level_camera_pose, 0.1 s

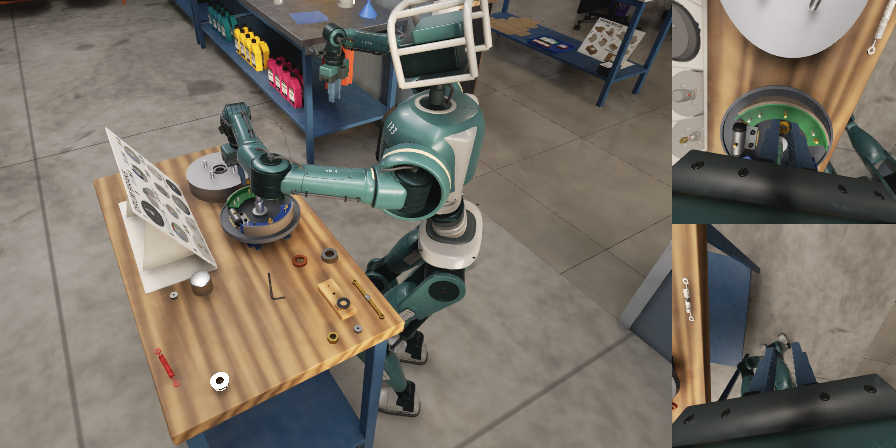R -1 744 1493, 1 100 -1, 56 1 83, 22. L -256 817 1113, 1 100 0, 87 -1 49, 13. Base. Camera 947, 0 67 75, 100 -1 0
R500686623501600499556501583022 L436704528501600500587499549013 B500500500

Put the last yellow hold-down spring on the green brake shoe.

L436708529501600501587499549000
